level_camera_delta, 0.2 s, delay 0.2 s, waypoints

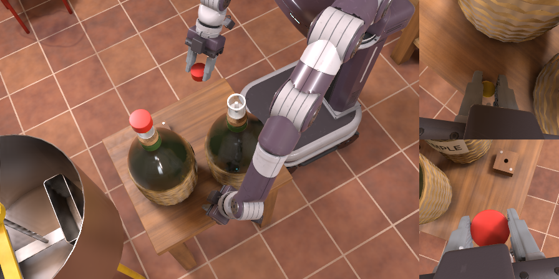R -107 1006 678, -28 87 -41, -83 0 56, 48. L -85 1167 335, -46 85 27, 52 1 85, 19. Base. Camera 1219, -7 91 42, 100 7 0

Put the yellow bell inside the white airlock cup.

R500500500500500500488 L501463499500500501482 B500500499
